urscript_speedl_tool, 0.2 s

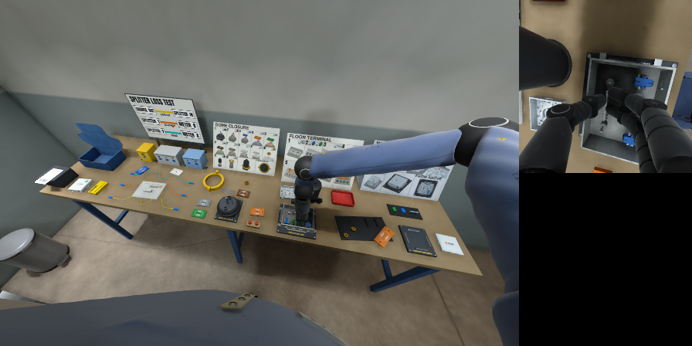R 211 798 454, 15 97 17, -11 18 -98, 0, tips 0 -10 177, 15 13 178, -15 11 178. Base. Camera 850, 0 74 67, 100 0 0

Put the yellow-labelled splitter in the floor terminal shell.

speedl(in_tool([-0.001, -0.002, 0.012, 0.00, 0.00, 0.00]), a=5)
rq_move(255)
set_thumb([0.000, 0.000, 0.000])
set_index([0.000, 0.000, 0.000])
set_middle([0.000, 0.000, 0.000])
set_base([0.000, 0.000, 0.00])
